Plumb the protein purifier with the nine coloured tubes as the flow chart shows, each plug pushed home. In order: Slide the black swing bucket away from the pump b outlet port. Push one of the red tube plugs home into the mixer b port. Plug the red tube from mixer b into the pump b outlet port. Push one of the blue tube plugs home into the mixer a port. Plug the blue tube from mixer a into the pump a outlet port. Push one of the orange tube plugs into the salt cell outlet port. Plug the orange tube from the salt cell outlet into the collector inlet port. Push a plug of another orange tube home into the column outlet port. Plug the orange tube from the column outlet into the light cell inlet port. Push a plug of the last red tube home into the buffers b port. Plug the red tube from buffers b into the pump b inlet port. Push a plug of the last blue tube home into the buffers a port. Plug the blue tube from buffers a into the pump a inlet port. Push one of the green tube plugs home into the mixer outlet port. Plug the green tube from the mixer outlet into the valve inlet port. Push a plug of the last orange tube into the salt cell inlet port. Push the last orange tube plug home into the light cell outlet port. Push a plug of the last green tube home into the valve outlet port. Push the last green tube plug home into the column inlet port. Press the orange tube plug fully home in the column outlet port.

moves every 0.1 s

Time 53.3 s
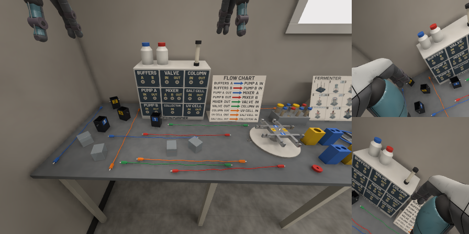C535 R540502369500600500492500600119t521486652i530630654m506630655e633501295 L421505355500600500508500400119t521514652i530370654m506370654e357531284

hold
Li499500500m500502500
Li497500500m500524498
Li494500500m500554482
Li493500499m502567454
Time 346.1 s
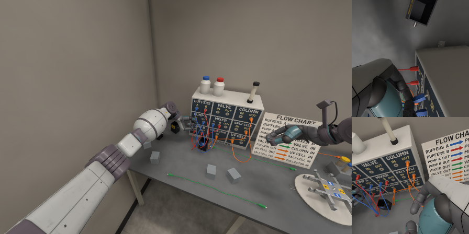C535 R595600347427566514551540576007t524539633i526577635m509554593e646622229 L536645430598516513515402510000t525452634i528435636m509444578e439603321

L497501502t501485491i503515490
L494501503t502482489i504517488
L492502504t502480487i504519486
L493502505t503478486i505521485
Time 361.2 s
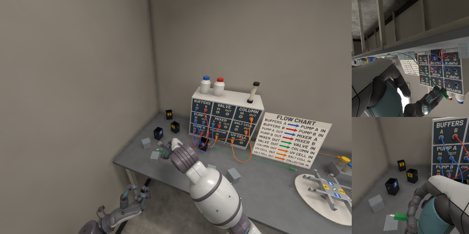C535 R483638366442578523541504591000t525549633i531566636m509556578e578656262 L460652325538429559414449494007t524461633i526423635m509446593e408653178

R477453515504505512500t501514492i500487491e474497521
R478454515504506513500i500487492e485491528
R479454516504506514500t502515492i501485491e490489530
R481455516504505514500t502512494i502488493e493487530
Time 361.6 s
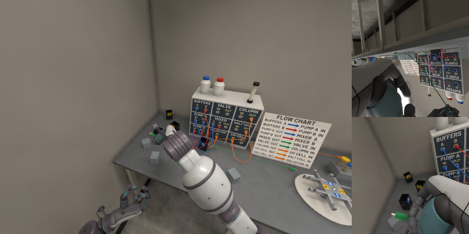C535 R475620372432566531547507588000t524549633i528566636m509556578e570653273 L460652325538429559414449494007t524461633i526423635m509446593e409653178

R484453516503505515500t503513493i503487492e499483533
R489451516503505516500t502515491i501485490e503480534
R498452517502505517500t500513493i497489493e508481530
R507453517501505517500t503515492i502485491e503486521
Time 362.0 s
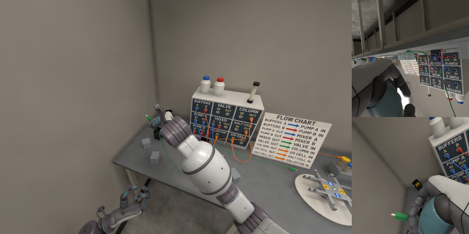C535 R469599379421548539551515585000t523549634i528566636m509556578e571646287 L460652325538429560414449494007t524461633i526423635m509446593e409653178

R521457516501505517500t504517490i504483489e502494507
R534465513500505517500t504520488i504481487e506502495
R545476510499504517500t505522486i505479485e514507486
R552484507499504517500t505524484i505477483e519510479
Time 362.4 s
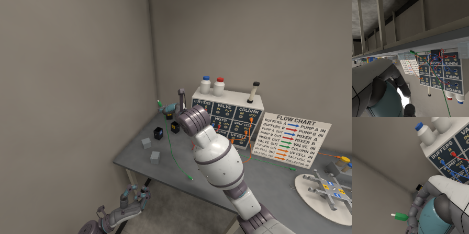C535 R485582385414525544551530581000t523549634i528565636m509556578e573645287 L460652325538429559414449494007t524461633i526423635m509446593e409653178

R556493505498505517500t505525484e522511474
R556497503496505517500e522511472
R556502503495504516500e521509472
R555506503494504514500e519508473
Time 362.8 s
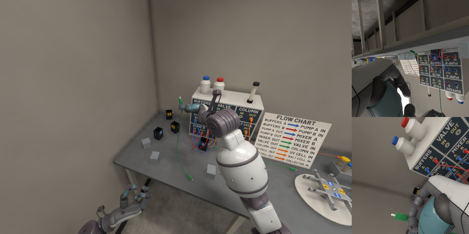C535 R509581387413507549546547575000t524550634i528565636m509556578e583649276 L460652325538429559414449494007t524461633i526423635m509446593e408653178

R554511503493504513500e518507474
R553513504491505513500t505522485i505478484e517505477
R552520505489505511500t504519488i504482487m500501499
R550524505489505510500t503515491i503485490m500501498
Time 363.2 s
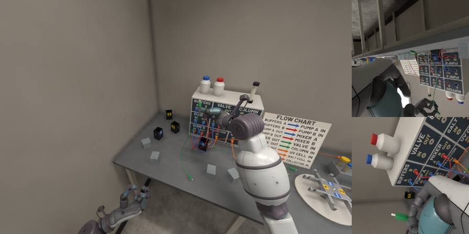C535 R531587389416499554541564565000t523550634i528566636m509556578e591651266 L460652325538429559414449494007t524461633i526423635m509446593e408653178

R546529505487505508500t503514492i503486491m500500499
R543533506486506507500t503512493i503488492
R538536507485507505500t503514492i503486491m500500501
R534541507483508504500t503513493i503487492m500500501e509499493
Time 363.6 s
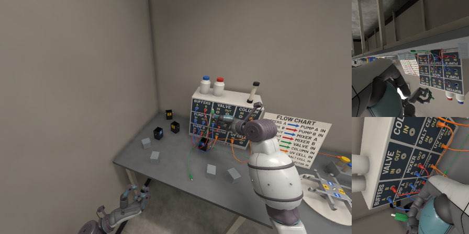C535 R549602392421503561538580546000t523549634i528566636m509556577e594652260 L460652325538429560414449494007t524461633i526423635m509446593e408653178

R529541507483508502500t503515491i503485490
R524542507483508500500t504518490i504483489m500500501
R520541506482509499500t504520488i504481487e491501507
R517538506482510498500t505522486i505479485e489501510
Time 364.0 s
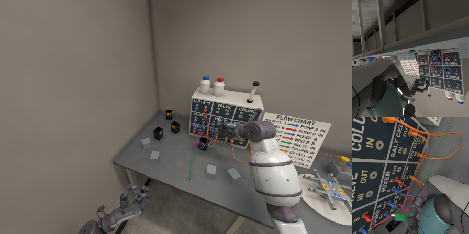C535 R559618395428516567541588523000t523549634i528565636m509556578e595652260 L460652325538429559414449494007t524461633i526423635m509446593e408653178

R516536506483510498500t505525484i505477483
R516535506483510497500
R516534507484511496500
R515533508484511495500
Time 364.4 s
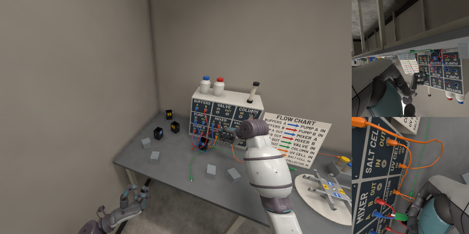C535 R567636398441537572545589491000t523550634i528566636m509556578e593651264 L460652325538429560414449494007t524461633i526423635m509446593e408653178

R515530511484511495500i505476482
R515527514485511495500
R513519518489509495500
R512510521493506497500e501488523
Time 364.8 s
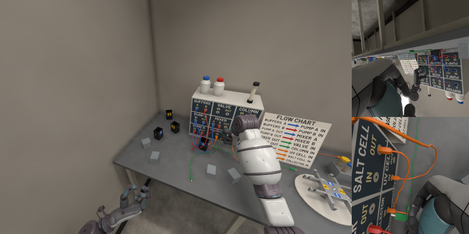C535 R574647405453554570548582469000t523550634i528566636m509556578e591648274 L460652325538429560414449494007t524461633i526423635m509446593e408653178

R509503519497503498500
R507500515
R504500509t505524484i505477483
Rt504521487i504480486m500500499
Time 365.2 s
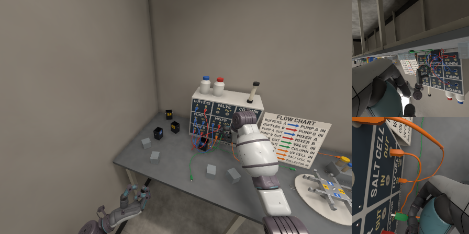C535 R577647410455555570548581467000t523550634i528566636m509556578e592644280 L460652325538429560414449494007t524461633i526423635m509446593e408653178

Rt503517490i503483489m500500498
Rt503513493i503487492
Rt502512493i502488492
Rt503512493m500500501
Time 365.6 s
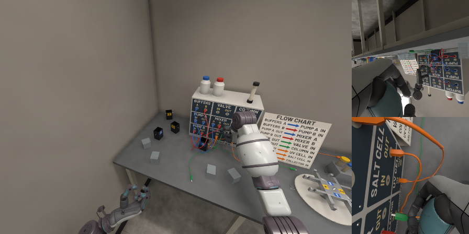C535 R577647410455555570548581467000t524549634i529566636m509556576e592644280 L460652325538429559414449494007t524461633i526423635m509446593e408653178

hold
hold
Rm500500501
hold
